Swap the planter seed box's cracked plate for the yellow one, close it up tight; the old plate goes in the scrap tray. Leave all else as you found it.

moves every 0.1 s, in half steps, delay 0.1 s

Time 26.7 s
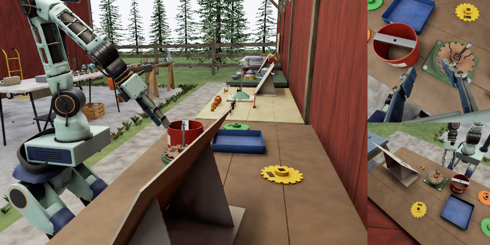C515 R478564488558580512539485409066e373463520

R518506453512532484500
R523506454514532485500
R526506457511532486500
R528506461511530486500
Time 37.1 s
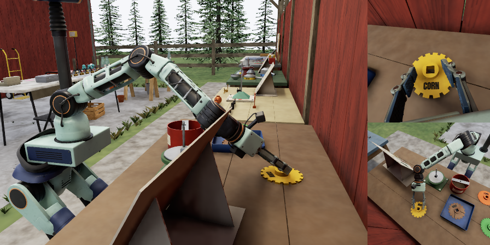C515 R571593457575562521527500404063e466516504

hold
hold
R500500500500500500460
R500500500500500500460
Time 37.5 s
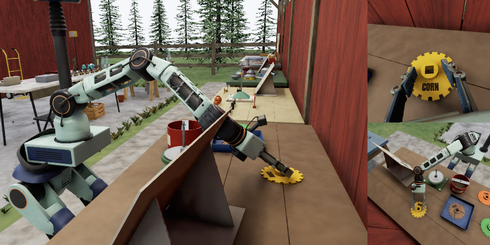C515 R572595457575562521527500404063e466517504

R500500500500500500460
R500500500500500500460
R500500500500500500460
R500500500500500500490
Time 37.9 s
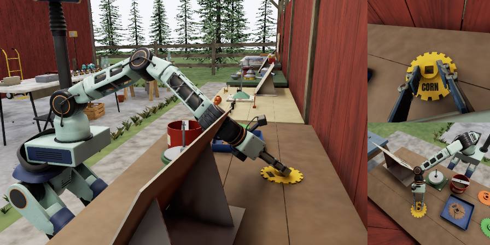C515 R572595457575562521527500404041e466517504

R500500500500500500490
R500500500500500500490
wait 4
R499478502500502500500
R490454503500504500500
R471432505500506500500
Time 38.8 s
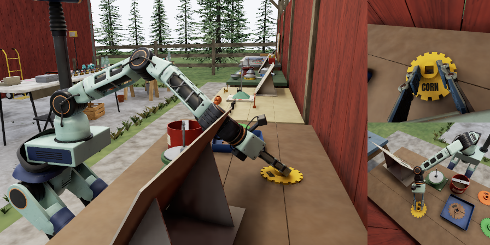C515 R572594457575562521527500404041e466516504

R448422508500508500500e468424541
R432420513500510500500
R422428516500512503500
R415436515500512503500
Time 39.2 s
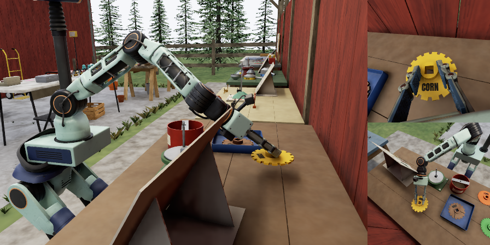C515 R562578459577562515520499402041e459500512

R411436517502510501500
R409440516502510501500e425428538
R408442517502510501500e418432538
R408444517500510500500e406434531
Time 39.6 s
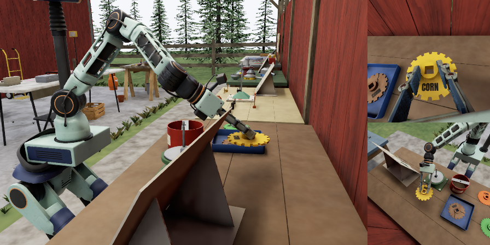C515 R543564462578562508511500401041e443482521

R407444516499510502500e393438524
R407446516500510503500
R404448517502512501500
R405454515502510501500
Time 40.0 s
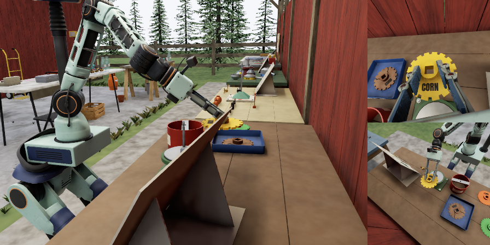C515 R523552466578562502503499400041e420468526

R407462516502510501500
R413474514502510501500e334492450
R420486512502508501500
R445506508499506502500
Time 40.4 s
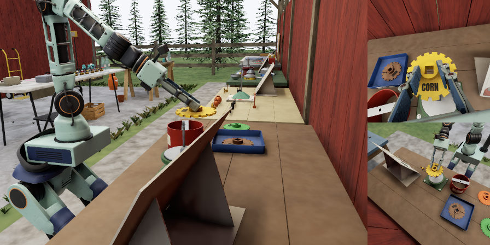C515 R503544469578562496495500400041e383462517

R474524505499504502500
R492522501
hold
R498500499500502500500
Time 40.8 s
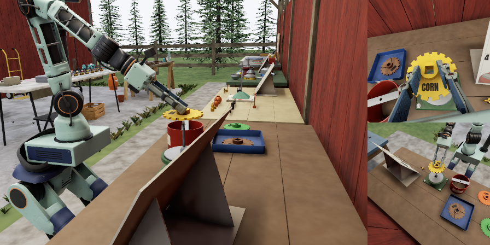C515 R495547470578562493491500400041e373464515

hold
R500500500500500500500
hold
R500500500
R500516500
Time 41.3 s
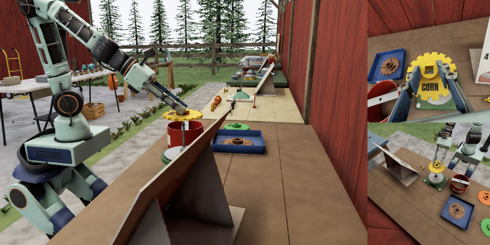C515 R495547470578563493491500400041e373464515

R501538498
R501558498
R500572503502498501500
R500572503e605492544
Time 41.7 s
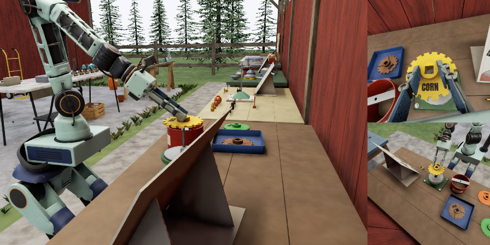C515 R495553470578562493491500400041e377463513

R501550498498500499500e639496592
R502538497e634510588
R501538496e607518555
R500532500
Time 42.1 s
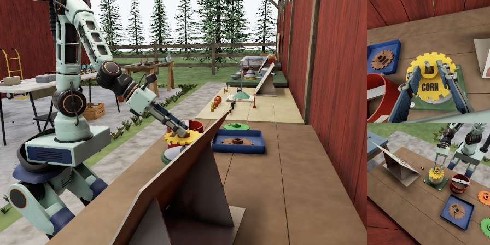C515 R495567470578562493492500400041e402463526

R500526500
R498522499
R500522500
R500522500
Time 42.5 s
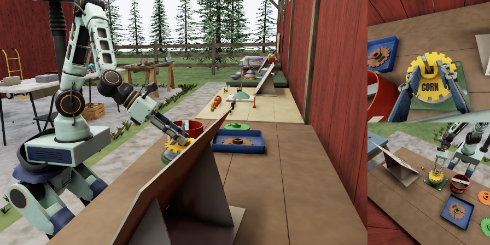C515 R495573470578562493492500400041e415467531

R500522500
R500522500
R500516500
R500510500
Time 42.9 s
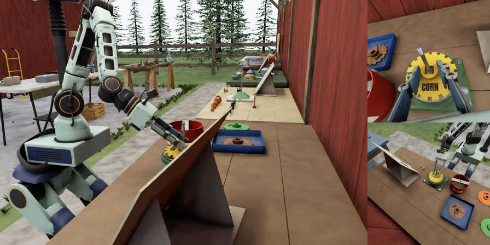C515 R495577470578562493492500400041e422470531

hold
hold
R500500500500500500500
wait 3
R500500500500500500511
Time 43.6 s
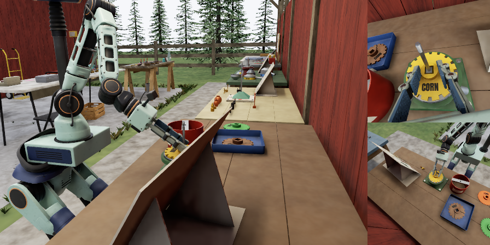C515 R495578470578562493492500400041e423470531

hold
hold
hold
R498496499
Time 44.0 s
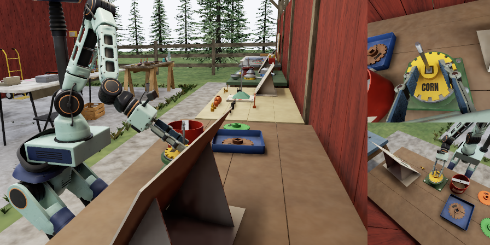C515 R495578470578562493492500400052e423470531

R490478500
R480460502
R475452506499496504497
R477458507497490508500
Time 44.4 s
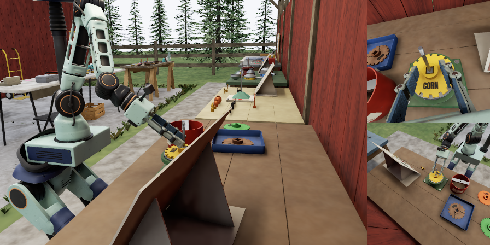C515 R492573470578562493492499400052e414466530

R477466507494482511500e344486414
R479468507491478511500
R479464507489476511500
R478466518487470513500
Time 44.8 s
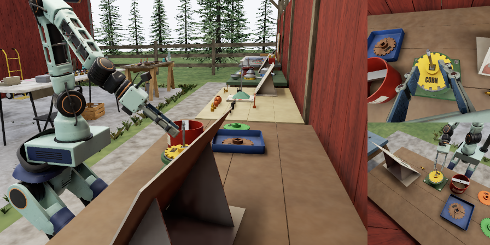C515 R488564472574567500506494400049e383463514

R478474528485468516500
R478480538485468516500
R483488545487468517500
R489494547487468517500
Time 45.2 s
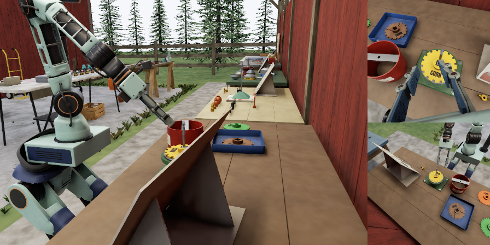C515 R483559478565575508529485406049e374464515

R494500551487466517500
R498500549488468516500
R502504550487468517500
R506506551487468517500
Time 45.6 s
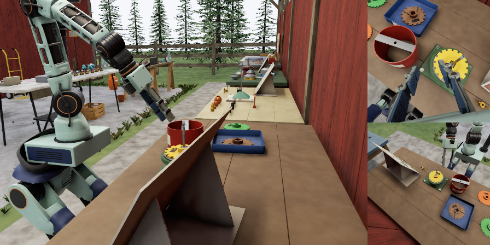C515 R482559488553584514553480417049e374463517

R509508550488466516500
R512508547488466516500
R514508547487468517500
R517508546485468516500
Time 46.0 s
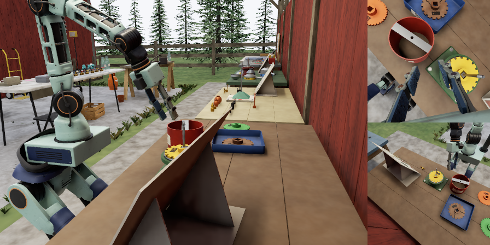C515 R483560498540590516571480433049e381463519

R519510545486468515500
R520510543488468516500
R521510542488468516500
R525510540486468515500
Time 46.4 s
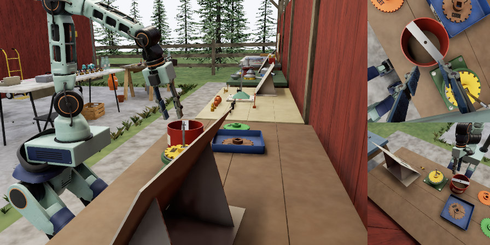C515 R488562509523596513589485457049e392462523

R526510538486468515500
R527510536488470516500
R530510536488470516500
R531508532486470515500
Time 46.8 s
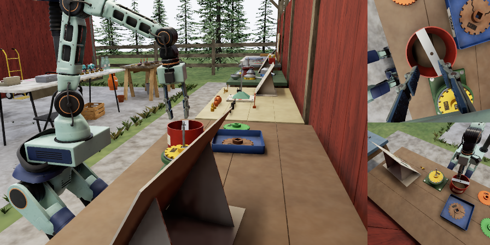C515 R493564517509599507598492481049e404464528

R526506525489476511500
R519504517494484508500
R512502507496490505500
R506502502
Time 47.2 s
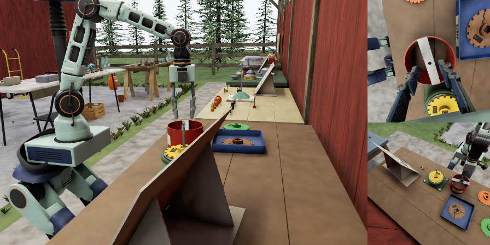C515 R498565522500600500600500497049e415467533

hold
hold
hold
R500512497500498500500e504502508
R500526497
